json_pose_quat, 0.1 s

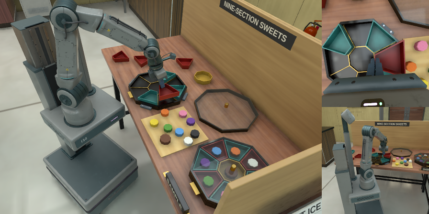R 336 336 78, 11 24 -96, 90 -43 -1, 2. Base. Camera 914 -368 790, -46 56 -69, 75 66 3
{"arm": {"position": [0.336, 0.336, 0.078], "rotation": [0.073, -0.839, -0.527, -0.111], "gripper": 0.002}, "base": [0.000, 0.000, 0.000]}

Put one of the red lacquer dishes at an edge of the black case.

{"arm": {"position": [0.336, 0.336, 0.076], "rotation": [0.072, -0.839, -0.527, -0.111], "gripper": 0.000}}
